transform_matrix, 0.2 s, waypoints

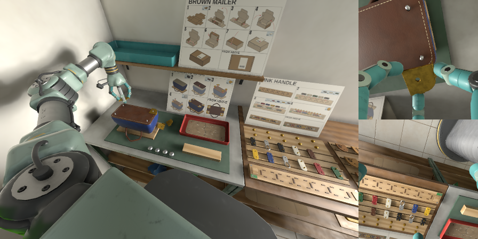R 329 -347 1118, 0 0 -100, 0 100 0, 142, tips 0 -82 147, 71 41 147, -71 41 147. L 425 616 981, -6 -11 -99, -48 87 -7, 48, tips 0 32 146, 28 -16 147, -28 -16 146. Base. Camera 94 42 1406, 59 35 -72, 50 -86 0
right matrix: -1.000 0.000 0.002 0.329 0.000 1.000 -0.001 -0.347 -0.002 -0.001 -1.000 1.118; gripper: 0.142; thumb: 0.000 -0.082 0.147; index: 0.071 0.041 0.147; middle: -0.071 0.041 0.147
left matrix: -0.874 -0.483 -0.058 0.425 -0.475 0.873 -0.112 0.616 0.104 -0.070 -0.992 0.981; gripper: 0.048; thumb: 0.000 0.032 0.146; index: 0.028 -0.016 0.147; middle: -0.028 -0.016 0.146
base: 0.000 0.000 0.000

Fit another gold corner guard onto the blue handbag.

right matrix: -1.000 0.000 -0.001 0.329 0.000 1.000 -0.001 -0.348 0.001 -0.001 -1.000 1.117
left matrix: -0.872 -0.485 -0.062 0.424 -0.477 0.872 -0.106 0.622 0.106 -0.062 -0.992 0.977; gripper: 0.034; thumb: 0.000 0.025 0.145; index: 0.017 -0.010 0.143; middle: -0.019 -0.011 0.143
